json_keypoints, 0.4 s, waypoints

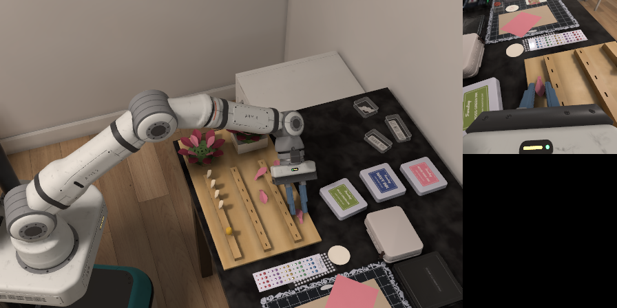R 719 121 25, 20 -71 -68, -96 -27 0, 21. Base. Camera 642 -741 1258, -7 64 -76, 100 9 -2
{"arm": {"points": [695.8, 206.4, 105.9, 739.1, 126.5, 24.9, 699.7, 115.6, 24.9]}, "base": [0.0, 0.0, 0.000]}

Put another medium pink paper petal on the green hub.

{"arm": {"points": [694.3, 209.3, 113.5, 735.4, 129.4, 31.9, 699.6, 119.2, 32.3]}, "base": [-0.2, 0.0, 0.000]}
